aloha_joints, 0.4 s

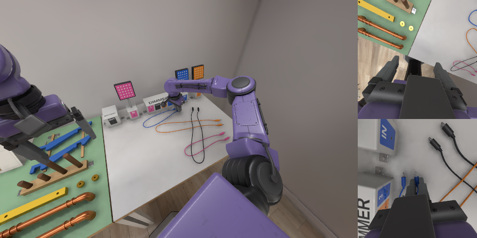R joints 116 57 49 81 -61 -91 130, 564 -464 850, 4 -25 -97, -99 -14 0, 11. L joints 154 16 56 92 2 -103 86, 422 42 1117, 0 0 -100, 0 -100 0, 94. Torso joints 663. Base. Head -42 46. Camera 110 -54 1381, 52 -47 -71, -67 -74 0
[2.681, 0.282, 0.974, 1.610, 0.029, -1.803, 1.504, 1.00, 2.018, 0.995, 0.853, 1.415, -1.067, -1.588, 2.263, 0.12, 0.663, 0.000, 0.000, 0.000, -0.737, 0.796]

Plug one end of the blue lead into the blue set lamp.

[2.680, 0.283, 0.974, 1.610, 0.028, -1.803, 1.504, 1.00, 2.026, 1.208, 0.972, 1.447, -1.166, -1.507, 1.401, 0.00, 0.663, 0.000, 0.000, 0.001, -0.737, 0.796]
